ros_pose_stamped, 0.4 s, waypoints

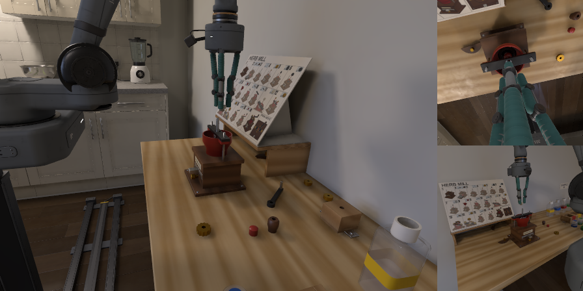R 535 17 247, 1 0 -100, 51 -86 1, 22. Base. Camera 303 -634 381, 31 88 -36, 95 -31 4
pose: {position: {x: 0.5348, y: 0.0166, z: 0.2467}, orientation: {x: 0.964, y: 0.265, z: 0.003, w: 0.002}}
gripper: {position: 0.0221}
base: {forward: 0.0000, left: 0.0000, turn_left: 0.000}

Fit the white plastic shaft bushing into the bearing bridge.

pose: {position: {x: 0.5242, y: 0.0157, z: 0.2271}, orientation: {x: 0.964, y: 0.265, z: 0.002, w: -0.003}}
gripper: {position: 0.0005}
base: {forward: 0.0000, left: 0.0007, turn_left: 0.000}
